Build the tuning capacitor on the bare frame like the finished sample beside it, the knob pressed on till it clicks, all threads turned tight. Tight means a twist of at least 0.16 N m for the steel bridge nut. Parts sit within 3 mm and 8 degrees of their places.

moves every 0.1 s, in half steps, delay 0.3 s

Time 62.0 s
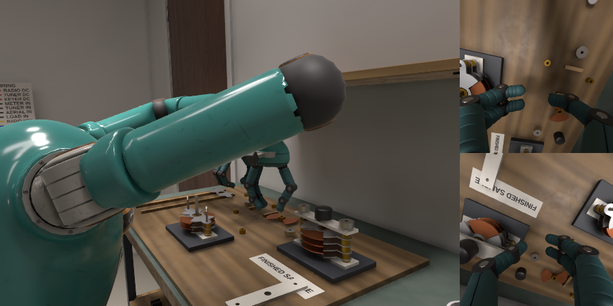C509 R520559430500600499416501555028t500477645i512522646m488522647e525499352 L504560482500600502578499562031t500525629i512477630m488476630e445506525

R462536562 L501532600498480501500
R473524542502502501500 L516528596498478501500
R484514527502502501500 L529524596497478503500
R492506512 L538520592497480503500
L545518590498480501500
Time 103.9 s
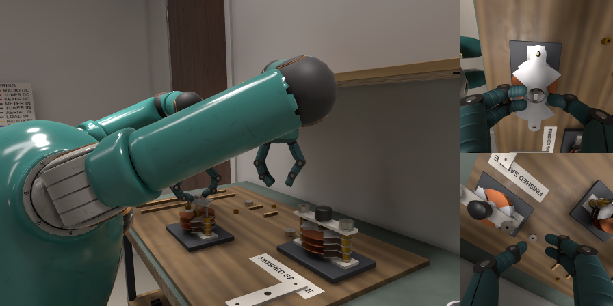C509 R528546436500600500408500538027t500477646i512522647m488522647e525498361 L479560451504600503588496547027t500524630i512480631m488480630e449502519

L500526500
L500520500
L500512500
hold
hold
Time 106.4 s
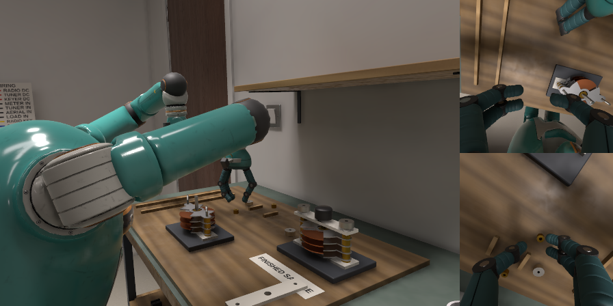C509 R504572491500600499410500544029t500476646i512523647m488523647e510511415 L464545486502600499558498419037t500528630i512474631m488474631e418507540

R500498500500502500500 L473526565503576503500e429506507
L476526554502566501500
L482526543502554501500
L487524530502538501500
L493520517500524500500
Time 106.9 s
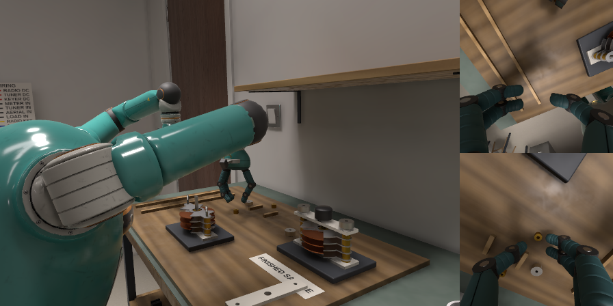C509 R503572492500600500411500545029t500476646i512523647m488523647e509511416 L456551505500600500491500400037t500528630i512474631m488474631e398512545

L496512507500512500500
hold
hold
R500522500501500498500t500505500i500495500m500496500
R498542499t500506500i500494500m500495500
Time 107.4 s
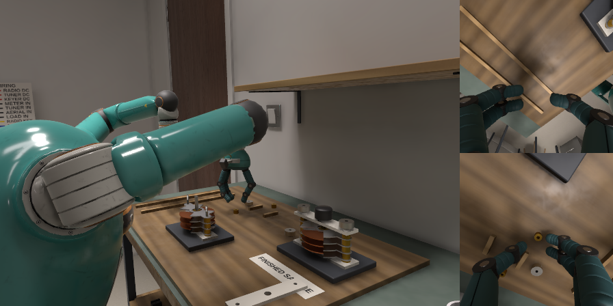C509 R503572492500600500411500545029t500476646i512523647m488523647e509511416 L454556510501600500466500406037t500528630i512474631m488474631e388513545

R498544499t500506500m500495500
R500532500t500506500i500494500m500495500
R500518500t500506500i500494500m500495500
R500508500t500506500i500494500m500495500
R500502500t500506500i500494500m500495500
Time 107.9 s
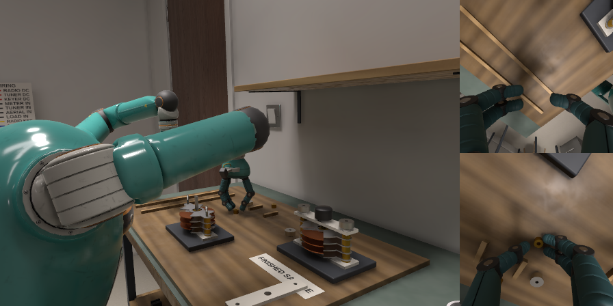C509 R503579492500600500411500545018t500482646i512518647m488518647e509514416 L454556510501600500466500406037t500528630i512474631m488474631e388513545

Rt500506500i500494500m500495500
Rt500502499i500496499m500497500
Rt500505497i500497498m500497498
Rt500508495i500496497m500495497
Rt500511495i500495497m500494497
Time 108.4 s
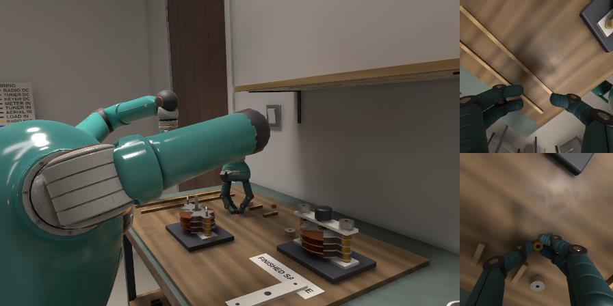C509 R503580491501600500411501545007t500487647i512510648m488513647e510516416 L454556510501600500466500406037t500528630i512474631m488474631e388513545

hold
Ri500495498
Rt500508497
hold
hold
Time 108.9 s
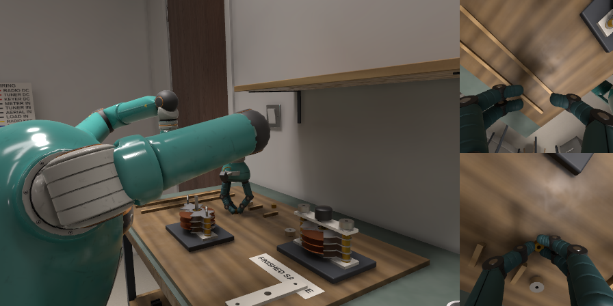C509 R503581491500600500411500545003t500490645i512509646m488512646e510516416 L454556510501600500466500406037t500528630i512474631m488474631e388513545

Lt500501502i500498502m500498502
Lt500511510i500488510m500488510
Lt500528517i500470517m500470517
Lt500537514i500463514m500463514
Lt500532507i500468507m500468507
Lt500523499i500480500m500480500
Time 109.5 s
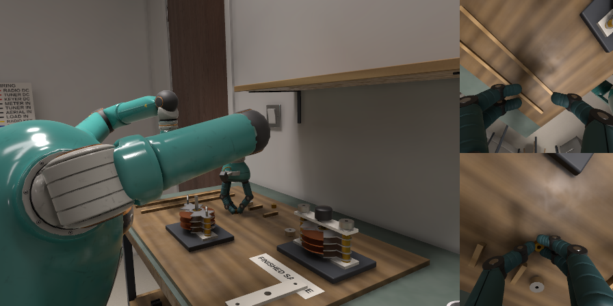C509 R503581491500600500411500545003t500490645i512509646m488512646e510516416 L454556510501600500466500406049t500533636i512467637m488467637e388513545

Lt500512498i500489499m500489499
hold
hold
R500490500 Lt500489500i500509500m500509500
R499476498 Lt500487500i500512500m500512500
R494456484 Lt500488500i500511500m500511500
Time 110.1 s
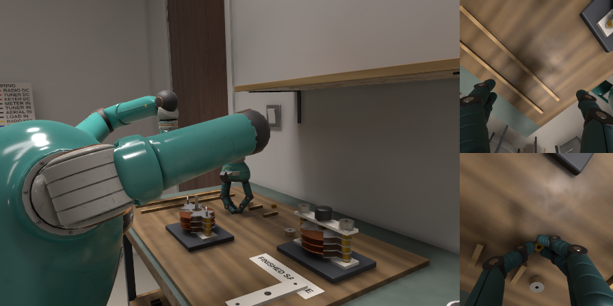C509 R503581491500600500411500545003t500490645i512509646m488512646e510516416 L454556510501600500466500406126t500575645i512426647m488427647e388513545

R487442465 Lt500492499i500510499m500510499
R482438441501500502500e530452446 Lt500494500i500510500m500511500e500500500
R476442423 Lt500494500i500510500m500511500
R473448411 Lt500494500i500511500m500512500
R470454408 Lt500493500i500511500m500511500
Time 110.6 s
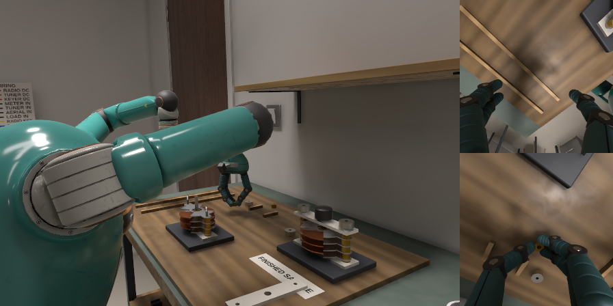C509 R502572488501600500411500545003t500490645i512509646m488512646e512511413 L454556510501600500466500406104t500561646i512439647m488440647e388513545

R468460408499500502500 Lt500493500i500511500m500511500
R469464406499500504500e521468421 Lt500492500i500511500m500512500
R469468404e516472423 Lt500492500i500512500m500512500
R470472402e513474418 Lt500492500i500512500m500512500
R471482411499500502500 Lt500491500i500512500m500512500
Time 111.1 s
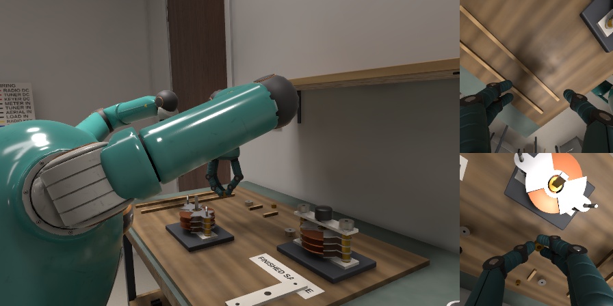C509 R494559465500600502411499545003t500490645i512509646m488512646e520500392 L454556510501600500466500406079t500552646i512455647m488456647e388513545

R475492426 Lt500491500i500512500m500511500
R482504447 Lt500488500i500506500m500506500
R490510470 Lt500488500i500505500m500504500
Lt500488500
R501502498499500502500 Lt500498499i500504499m500504499
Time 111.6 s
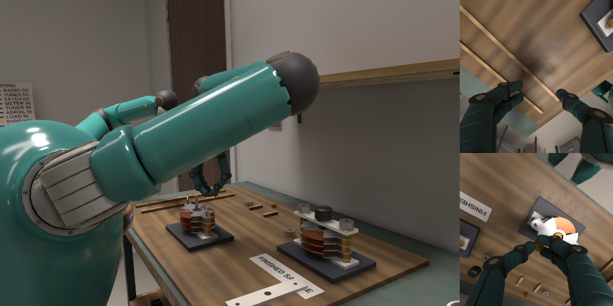C509 R487553441498600502411497545003t500490645i512509646m488512646e523495373 L454556510501600500466500406050t500539646i512472647m488473647e388513545

Lt500496498i500506498m500505498
Lt500498500i500501500m500501500
Lt500494500i500502500m500502500
Lt500493499i500503499m500503499
Lt500499500i500498500m500498500
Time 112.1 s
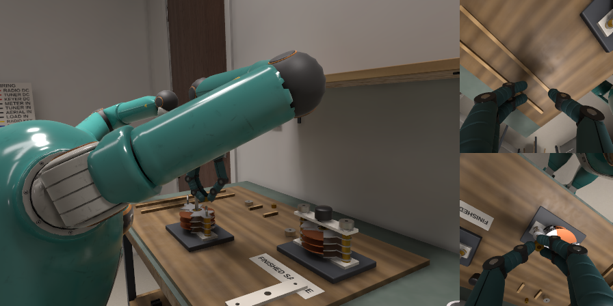C509 R485554437497600502411497545003t500490645i512509646m488512646e524495369 L454556510501600500466500406032t500528645i512479646m488479646e388513545

Rm500493497
hold
Lt500501501
hold
hold
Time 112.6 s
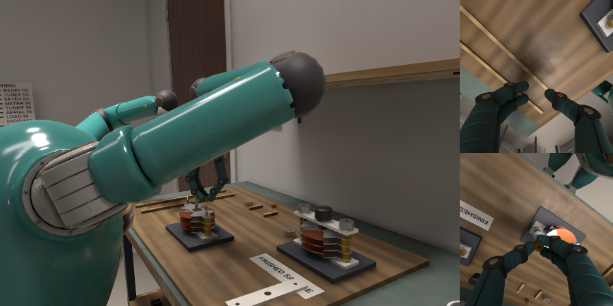C509 R485554437497600501411497545003t500490645i512509646m488512646e524495370 L454556510501600500466500406026t500523645i512479646m488479646e388513545

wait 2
R500508500 L513502499500498500500
R498516499 L528506498500496500500
R500520500 L550514493500490500500
R500520500502500501500 L571522491500484500500
R500522500 L588528490500480500500
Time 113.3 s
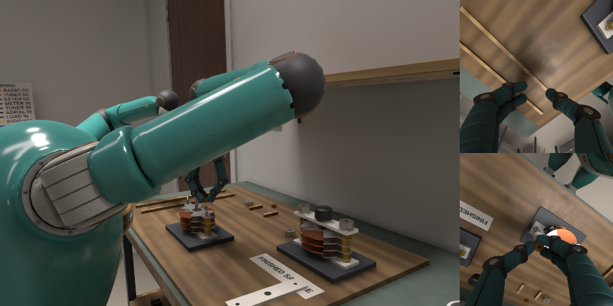C509 R485555437497600501411497545003t500490645i512509646m488512646e524495370 L455556510501600500467500406029t500524646i512478646m488478646e390513545

R500524500 L599532489501480498500
R500524500 L601532487501478498500e594528483
R500520500e501504502 L601532487501478498500e592522476
R500512500 L603526488501478498500e590520469
R500502500 L605520488499478498500e588514463
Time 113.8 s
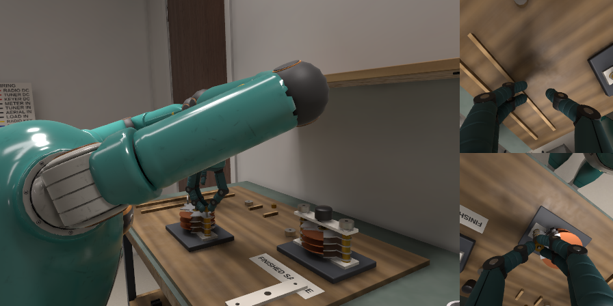C509 R485561437497600502411496545003t500490645i512509646m488512646e525498370 L477563507500600500482500402029t500524646i512478646m488478646e411521545

L607516489499478498500
L609510489501478498500
L609508491501478498500
L606504493501480498500
L600504493501482498500
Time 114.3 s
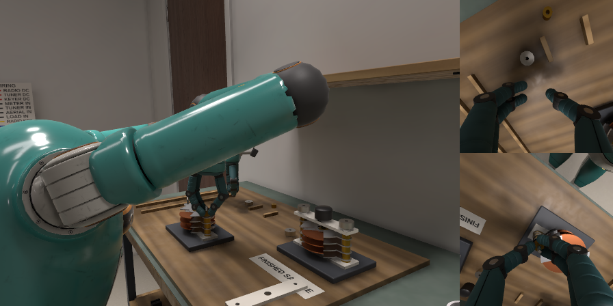C509 R485563437497600502411496545003t500490645i512509646m488512646e525499370 L506569504500600500504500400029t500524646i512478646m488478646e436526535

L587504494501482498500
L561502497501488498500
L535502500501494498500
L516502501501496498500
L506500502
